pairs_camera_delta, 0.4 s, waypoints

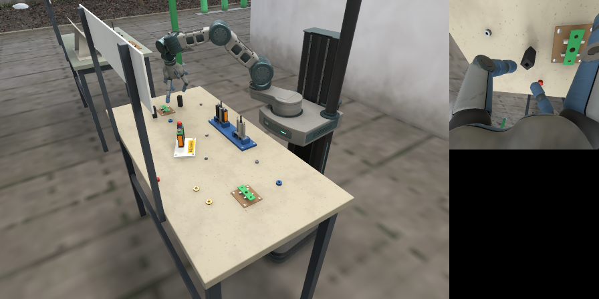R -254 -334 1557, 11 64 76, -94 -17 28, 42, tips 0 -31 158, 124 0 138, 0 30 157, -124 0 138. Base. Camera 732, -2 -81 -58

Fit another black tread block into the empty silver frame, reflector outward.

position x=+3 y=+40 z=+27 rotation rx=+3.8 ry=-0.6 rz=-1.9 grip=+1 thumb thumb_x=+0 thumb_y=+1 thumb_z=+0 index index_x=-1 index_y=+0 index_z=+0 middle middle_x=+0 middle_y=+0 middle_z=+0 ring ring_x=+0 ring_y=+0 ring_z=+0
